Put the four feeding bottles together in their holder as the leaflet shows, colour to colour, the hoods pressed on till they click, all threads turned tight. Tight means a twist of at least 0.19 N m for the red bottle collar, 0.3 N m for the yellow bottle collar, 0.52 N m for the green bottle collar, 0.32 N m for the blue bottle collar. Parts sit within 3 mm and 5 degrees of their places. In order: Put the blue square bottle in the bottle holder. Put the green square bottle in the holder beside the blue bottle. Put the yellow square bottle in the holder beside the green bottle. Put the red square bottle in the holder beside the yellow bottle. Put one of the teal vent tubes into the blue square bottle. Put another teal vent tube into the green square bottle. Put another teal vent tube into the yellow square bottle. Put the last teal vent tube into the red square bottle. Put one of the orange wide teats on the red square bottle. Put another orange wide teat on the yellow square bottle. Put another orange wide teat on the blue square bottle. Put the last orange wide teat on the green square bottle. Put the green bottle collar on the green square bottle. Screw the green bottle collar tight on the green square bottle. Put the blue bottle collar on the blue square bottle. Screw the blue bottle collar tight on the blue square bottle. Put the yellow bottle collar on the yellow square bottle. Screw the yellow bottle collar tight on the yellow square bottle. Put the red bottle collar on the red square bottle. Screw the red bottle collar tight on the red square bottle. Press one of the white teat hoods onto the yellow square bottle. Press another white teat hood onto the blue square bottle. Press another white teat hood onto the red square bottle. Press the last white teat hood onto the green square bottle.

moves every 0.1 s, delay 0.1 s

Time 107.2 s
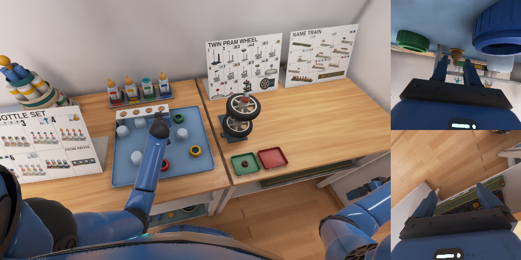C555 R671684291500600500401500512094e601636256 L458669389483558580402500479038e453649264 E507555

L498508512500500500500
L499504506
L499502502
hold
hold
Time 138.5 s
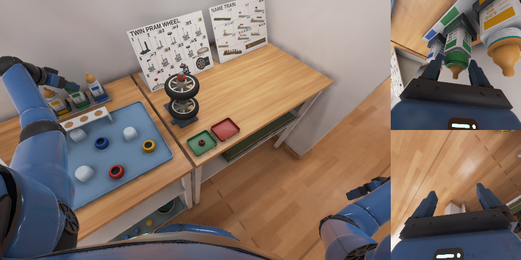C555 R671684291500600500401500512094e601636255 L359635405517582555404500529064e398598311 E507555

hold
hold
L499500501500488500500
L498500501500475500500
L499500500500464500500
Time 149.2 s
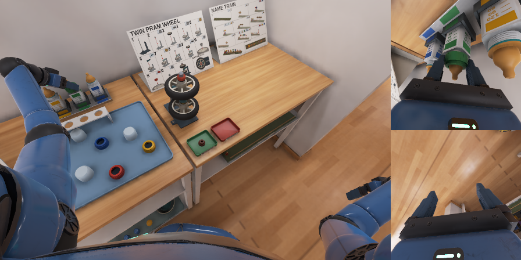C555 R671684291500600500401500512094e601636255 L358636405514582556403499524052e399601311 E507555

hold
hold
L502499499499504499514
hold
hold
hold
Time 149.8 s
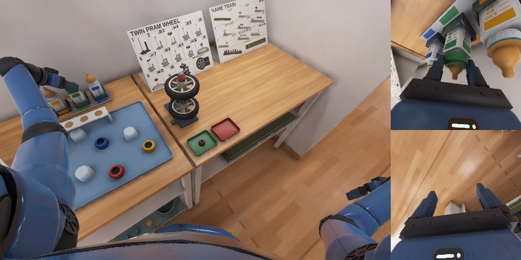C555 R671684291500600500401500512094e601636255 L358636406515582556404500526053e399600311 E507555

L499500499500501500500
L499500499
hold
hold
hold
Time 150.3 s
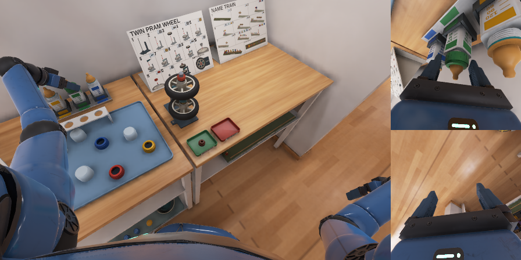C555 R671684291500600500401500512094e601636255 L359636405517582555404500529066e398599311 E507555

L499495495501499500500
L499491491501497499500
L500491486502496499500
L502492482503495499500
L507495474504492499500
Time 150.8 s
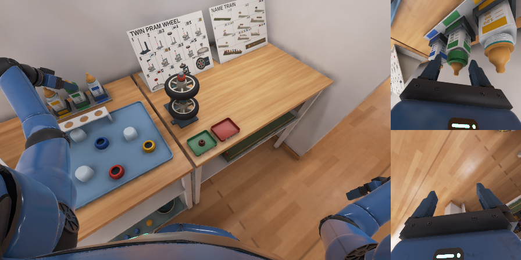C555 R671684291500600500401500512094e601636255 L359632400515580558403500524066e399604308 E507555

L513497468504490499500
L518502463504487499500
L521505461502485500500
L524510460499484500500
L526512461497484499500
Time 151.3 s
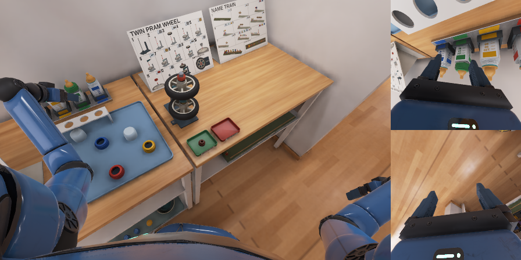C555 R671684291500600500401500512094e601636256 L366632384502577564400500504066e410627293 E507555

L528514463495485499500
L529515464494487499500
L530516465495492499500
L532515466497496499500
L533515467
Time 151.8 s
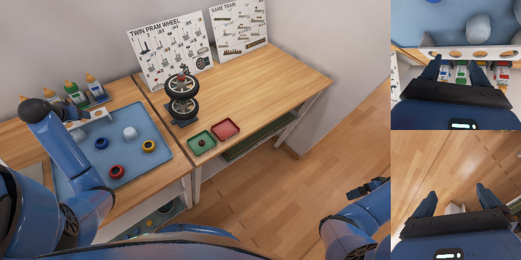C555 R671684291500600500401500512094e601636255 L383640361488581557402500478066e426641279 E507555

L533516469
L530514474
L526512479
L519509485
L512506490
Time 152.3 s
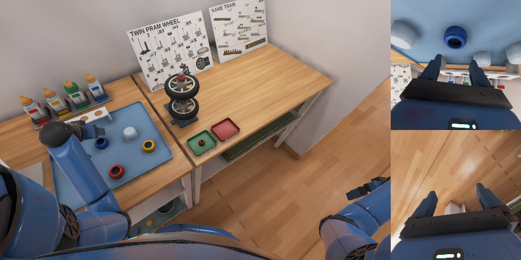C555 R671684291500600500401500512094e601636256 L399647346487582556403500477066e440649262 E507555

L506504495
hold
hold
hold
hold
L500511501
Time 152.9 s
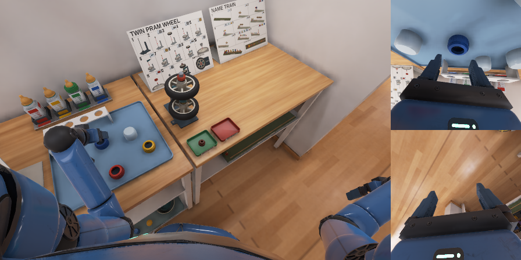C555 R671684291500600500401500512094e601636255 L401649344488582556403501477066e442650258 E507555

L499522502500500501500
L499524501
L500519500500500500478
L500513499
L500506500
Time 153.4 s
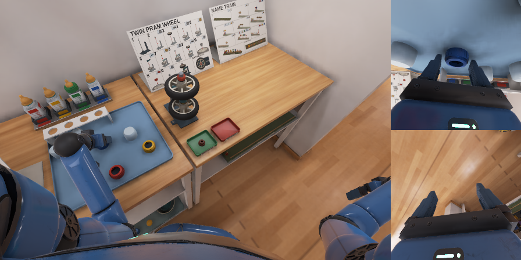C555 R671684291500600500401500512094e601636256 L401659345487582556403500478066e445650254 E507555

L500503500
hold
hold
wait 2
L500493499500499500500
L500485500500497500500
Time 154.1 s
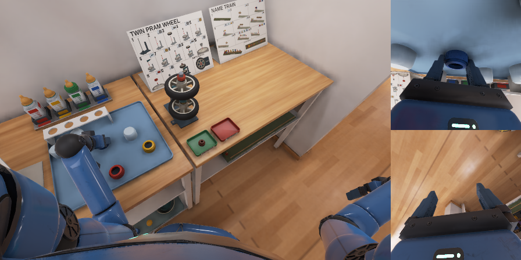C555 R671684291500600500401500512094e601636256 L401659345487582556403500477053e446650253 E507555

L499481501500497500500
L499479503500497500500
L498474510500495500500
L496468518500493500500
L493466527500492500500
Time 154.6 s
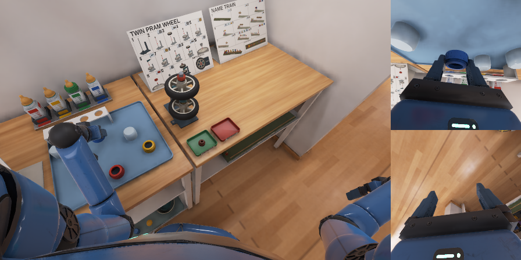C555 R671684291500600500401500512094e601636256 L400649347483582555404500471053e442650260 E507555

L491466533500492500500
L489467537500493500500
L488470540500494500500
L488473541
L487475542500500500500
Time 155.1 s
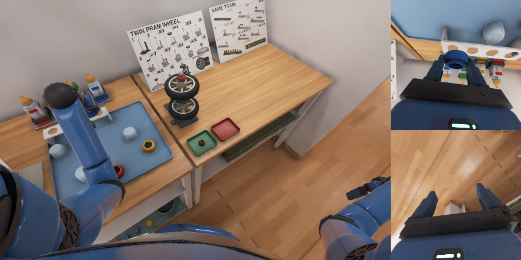C555 R671684291500600500401500512094e601636255 L395629368476582552410500457053e432641285 E507555

L486477543500504500500
L485479544501506500500
L483482545501508500500
L483485546501509500500
L482490546501510501500
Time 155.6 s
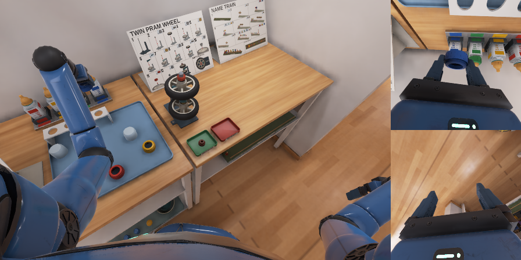C555 R671684291500600500401500512094e601636255 L388619390480582553406500465053e423625305 E507555

L481494545501509501500
L483500539501506500500
L486505532501504500500
L490509523
L493510515
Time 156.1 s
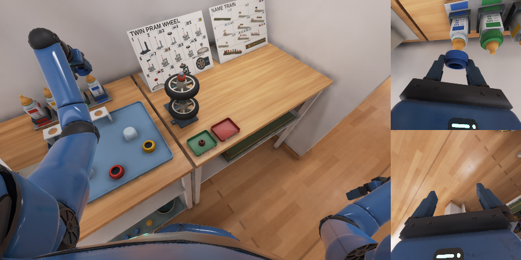C555 R671684291500600500401500512094e601636255 L378617414487582555403500478053e416607317 E507555

L496509509
L498506505
L500503502
hold
hold
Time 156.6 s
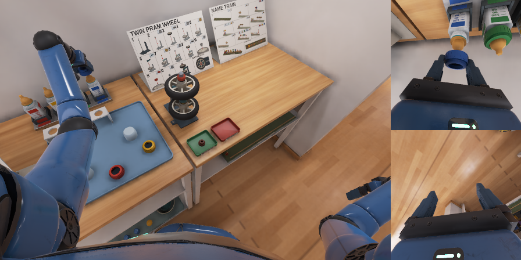C555 R671684291500600500401500512094e601636255 L377621418487582556402500478053e416604319 E507555

hold
hold
L499510501
L499519502
L499522501
L500521500
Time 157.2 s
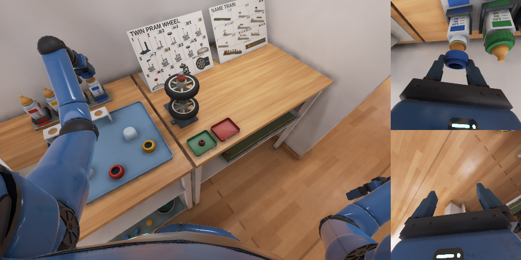C555 R671684291500600500401500512094e601636255 L376626418487582556402500478053e416606318 E507555

L500516499501500500500
L500512499
L500508500
L500505500500500500513
L500503500
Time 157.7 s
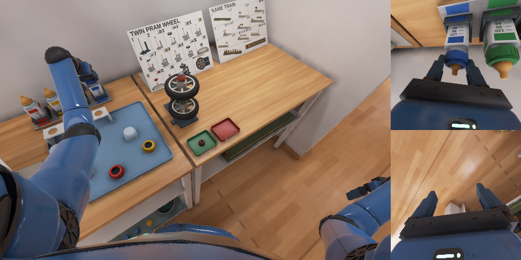C555 R671684291500600500401500512094e601636256 L376634418487582556402500478053e417609316 E507555

hold
L500501500
hold
hold
hold
hold
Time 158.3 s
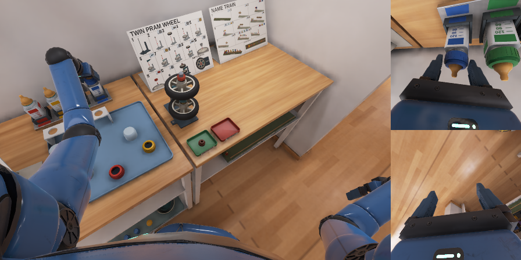C555 R671684291500600500401500512094e601636256 L376635418487582556402500478066e417609316 E507555

hold
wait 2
L500499499502486501500
L499499498503472501500
L499499498502466501500
L499498499501464501500
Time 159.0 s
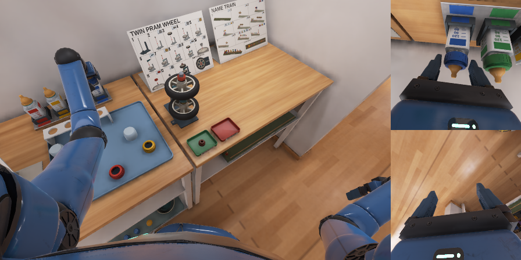C555 R671684291500600500401500512094e601636256 L376635418475580554409500458066e421612316 E507555

L499499499500463501500
L499499499500464500500
L499499499500468500500
L499500499500471500500
L500499498500477500479
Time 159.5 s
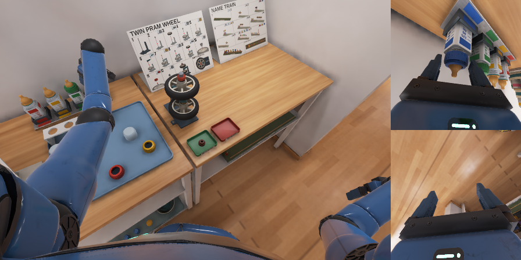C555 R671684291500600500401500512094e601636255 L375634417445580525459500409066e428601325 E507555

L501498498500488501500
hold
hold
hold
hold
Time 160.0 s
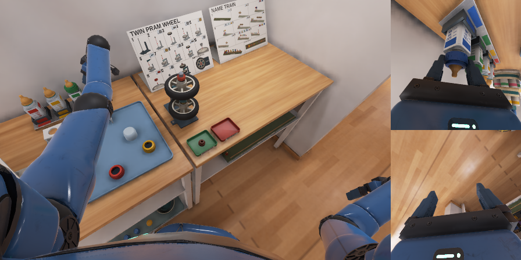C555 R671684291500600500401500512094e601636255 L376634417441579516474500403052e429591330 E507555

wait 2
L500500501500512499500
L500500502500524499500
L500501501501532500500
L501500501501536500500
L501500502501537500500
